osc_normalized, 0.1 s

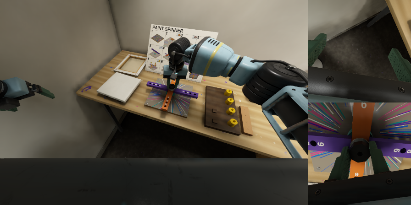R 593 -101 90, 1 0 -100, 2 100 0, 33. L 404 461 191, 38 22 -90, 51 -86 0, 110. Base. Head 0 53. Camera 163 0 505, 60 0 -80, 0 -100 0

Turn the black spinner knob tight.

[0.000, 0.002, 0.000, 0.005, -0.003, -0.338, 0.50, 0.000, 0.000, 0.000, 0.000, 0.000, 0.000, -1.00, 0.000, 0.000, 0.000, 0.000, 0.000]
